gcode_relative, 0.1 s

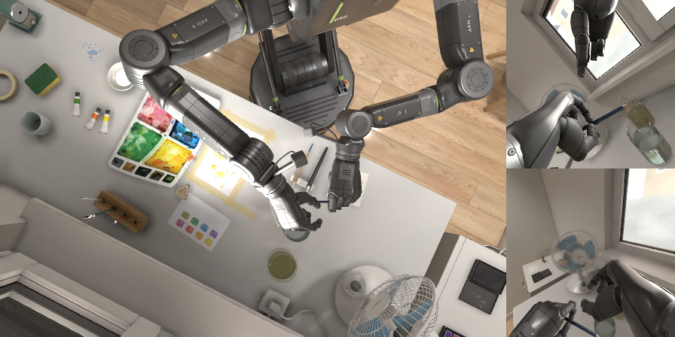R 545 -278 332, 29 64 -71, 95 -25 16, 11, tips 15 28 124, 15 65 125, 6 44 74, -10 40 66, -22 39 60. L 544 -220 230, 55 -24 -80, -72 36 -60, 0, tips 18 -37 106, 19 -54 107, 6 -44 65, -10 -42 57, -21 -41 53. Camera 463 -409 1149, -8 3 -100, 31 95 0

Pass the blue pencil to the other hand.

T2 G91 G1 X8.4 Y2.1 Z9.2 A-1.4 B-1.0 C2.6 S0.0
